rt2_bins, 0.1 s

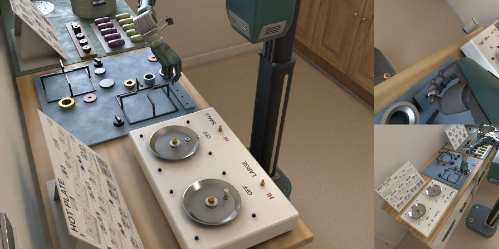R 341 -59 916, -1 0 -100, -38 93 0, 4, tips 15 38 124, 24 55 126, 6 58 125, -10 40 60, -22 40 54. Base. Camera 837 1126 1767, -32 -69 -65, -90 44 -2

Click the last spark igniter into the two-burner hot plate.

0 130 135 138 128 128 124 255 127 127 128 128 128 128 128 128 128 128 128 128 128 128 128 128 128 128
